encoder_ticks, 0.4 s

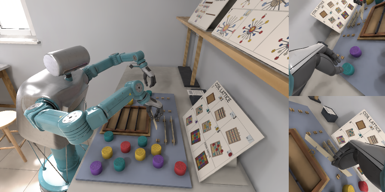R joints 128 32 -89 88 80 -71 40, 681 -114 99, 0 0 -100, 94 33 0, 0, tips 15 40 124, 21 54 125, 5 53 123. L joints 128 60 -86 101 92 -69 15, 628 265 99, 0 0 -100, -88 47 0, 16, tips 15 -31 125, 21 -62 125, 4 -62 125. Torso joints 72. Base. Camera 690 -771 616, -8 86 -51, 100 10 1
3507,2414,1039,3050,2960,1241,2500,0,15,40,124,21,54,125,5,53,123,3506,2727,1067,3192,3090,1258,2220,16,15,-31,125,21,-62,125,4,-62,125,72,0,0,2048

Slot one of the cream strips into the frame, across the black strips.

3469,2405,1107,3080,3079,1266,2250,0,14,46,122,20,51,124,5,49,121,3507,2727,1067,3192,3091,1258,2220,16,15,-31,125,21,-62,125,4,-62,125,72,0,0,2048
